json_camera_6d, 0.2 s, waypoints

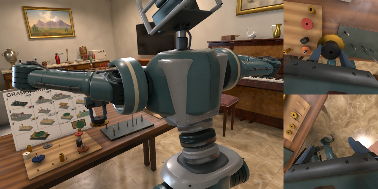R 376 -26 1060, 7 96 27, 100 -5 -7, 110. L -217 123 919, 6 96 28, 86 -19 48, 54. Base. Camera 1272, -6 -96 -28
{"right": {"position": [0.376, -0.026, 1.060], "rotation": [0.053, -0.274, 0.960, 0.996, -0.050, -0.069], "gripper": 0.110}, "left": {"position": [-0.217, 0.123, 0.919], "rotation": [-0.511, -0.208, 0.834, 0.858, -0.193, 0.477], "gripper": 0.054}, "base": [0.000, 0.000, 0.000]}

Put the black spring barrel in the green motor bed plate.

{"right": {"position": [0.376, -0.026, 1.060], "rotation": [0.053, -0.274, 0.960, 0.996, -0.049, -0.069], "gripper": 0.110}, "left": {"position": [-0.176, 0.104, 0.945], "rotation": [-0.442, -0.224, 0.868, 0.894, -0.181, 0.409], "gripper": 0.049}, "base": [0.000, 0.000, 0.000]}
